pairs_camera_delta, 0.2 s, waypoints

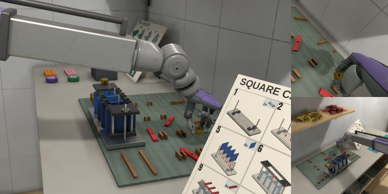R 146 87 887, -4 95 32, 87 -13 48, 20, tips 14 29 122, 23 63 122, 6 64 123, -8 29 64, -17 31 56. Base. Camera 1229, 4 -95 -32

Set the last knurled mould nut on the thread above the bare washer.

position x=-29 y=-16 z=-4 rotation rx=+0.8 ry=-8.1 rz=-2.5 grip=-15 thumb thumb_x=+1 thumb_y=+14 thumb_z=-4 index index_x=+0 index_y=-7 index_z=-1 middle middle_x=+0 middle_y=-7 middle_z=-3 ring ring_x=-1 ring_y=-1 ring_z=+0 little little_x=+1 little_y=+0 little_z=+0 | base forward=+0 left=+0 turn_left=+0.0
